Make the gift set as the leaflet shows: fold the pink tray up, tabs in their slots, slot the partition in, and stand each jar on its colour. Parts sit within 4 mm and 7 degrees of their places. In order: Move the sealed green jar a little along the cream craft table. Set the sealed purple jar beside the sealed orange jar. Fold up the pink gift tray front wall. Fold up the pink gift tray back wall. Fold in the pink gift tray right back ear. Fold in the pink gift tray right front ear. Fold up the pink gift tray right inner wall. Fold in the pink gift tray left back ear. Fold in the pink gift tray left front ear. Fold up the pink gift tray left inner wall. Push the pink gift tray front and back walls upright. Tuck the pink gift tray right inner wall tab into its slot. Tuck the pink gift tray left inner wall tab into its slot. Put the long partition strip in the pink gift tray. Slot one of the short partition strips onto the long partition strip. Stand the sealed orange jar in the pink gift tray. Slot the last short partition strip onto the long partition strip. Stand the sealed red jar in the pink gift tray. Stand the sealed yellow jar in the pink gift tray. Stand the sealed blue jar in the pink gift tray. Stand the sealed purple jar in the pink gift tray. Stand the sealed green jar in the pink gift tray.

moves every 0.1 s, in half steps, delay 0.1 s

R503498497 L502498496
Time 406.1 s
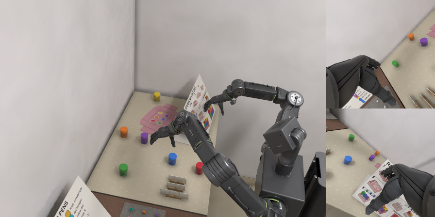C536 R586763609500600500405500531080t513490603i518589604m503590605r489590602l476588586e682731596 L515752530500600500595500469081t513510603i518411604m503410605r489410602l476412586e562708449

R503494497 L502494496
R500486497e499488501 L503486497e500488503
R500472497e499474501 L501472499e500474503
R500456497e499458501 L501458499e500458503
R503442497e499450501 L502444496e500450503
R503434497e496446501 L502434496e500448503
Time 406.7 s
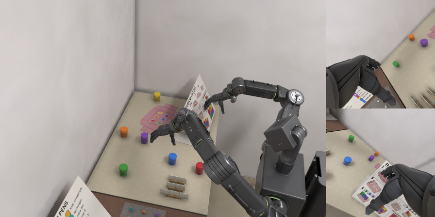C536 R586759609500600500405500531080t513490603i518589604m503590605r489590602l476588586e682728596 L515748530500600500595500469081t513510603i518411604m503410605r489410602l476412586e562705450

R503436497e497446503 L503436497e500448503
R500438497e497446503 L501438499e500448503
R500442497e497446503 L501444499e500446503
R500444497e499446501 L500444497e500446503
R502444496e499446501 L502446496e500446503
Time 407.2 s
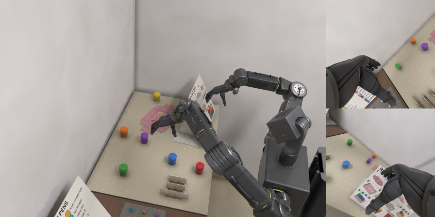C536 R586746609500600500405500531080t513490603i518589604m503590605r489590602l476588586e682716597 L515735530500600500595500469081t513510603i518411604m503410605r489410602l476412586e562693450

R503446497e500446500 L502444496e499448501
R503446497e499446501 L502446496e499448501
R503444497e499446501 L503444497e500448503
R502444496e499448501 L503446497e500448503
R502444496e499448501 L503446497e500448503
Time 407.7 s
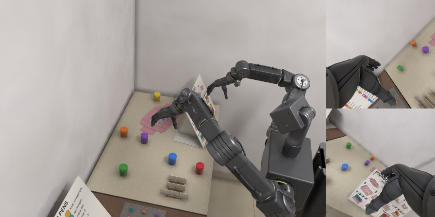C536 R587734609500600500405500531080t513490603i518589604m503590605r489590602l476588586e682705596 L515724530500600500595500469081t513510603i518411604m503410605r489410602l476412586e562682450

R500446497e499448501 L502446496e500448503
R500450497e499448501 L502450496e499450501
R501458499e500450500 L502458496e497452503
R503472497e501464501 L500472497e497464503
hold
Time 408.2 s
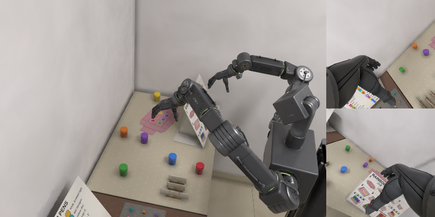C536 R586724609500600500405500531080t513490603i518589604m503590605r489590602l476588586e682693596 L515713530500600500595500469081t513510603i518411604m503410605r489410602l476412586e562670449

hold
L503498497
hold
hold
hold
B500499501
